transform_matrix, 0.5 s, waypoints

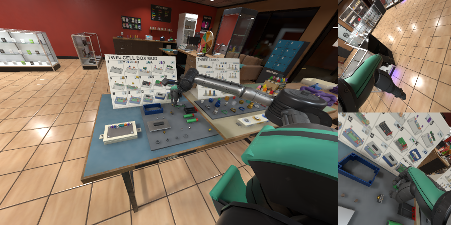R 530 -466 61, 4 -2 -100, 91 -41 5, 9, tips 15 29 124, 15 64 125, 6 44 74, -10 40 66, -21 39 59. L 477 359 298, 0 0 -100, -85 -53 0, 96, tips 15 12 123, 21 -106 124, 4 -106 125, -13 -107 122, -28 -104 102. Base. Head -40 30. Camera 130 -59 400, 59 -56 -59, -64 -76 9
right matrix: 0.411 0.911 0.043 0.530 0.912 -0.410 -0.016 -0.466 0.003 0.046 -0.999 0.061; gripper: 0.009; thumb: 0.015 0.029 0.124; index: 0.015 0.064 0.125; middle: 0.006 0.044 0.074; ring: -0.010 0.040 0.066; little: -0.021 0.039 0.059
left matrix: 0.530 -0.848 0.002 0.477 -0.848 -0.530 -0.001 0.359 0.002 -0.002 -1.000 0.298; gripper: 0.096; thumb: 0.015 0.012 0.123; index: 0.021 -0.106 0.124; middle: 0.004 -0.106 0.125; ring: -0.013 -0.107 0.122; little: -0.028 -0.104 0.102
base: 0.000 0.000 0.000
head: -0.704 0.522

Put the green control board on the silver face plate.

right matrix: 0.431 0.901 0.051 0.528 0.903 -0.430 -0.024 -0.545 0.000 0.056 -0.998 0.041; little: -0.021 0.039 0.058
left matrix: 0.531 -0.848 0.002 0.477 -0.848 -0.531 0.000 0.360 0.001 -0.001 -1.000 0.297
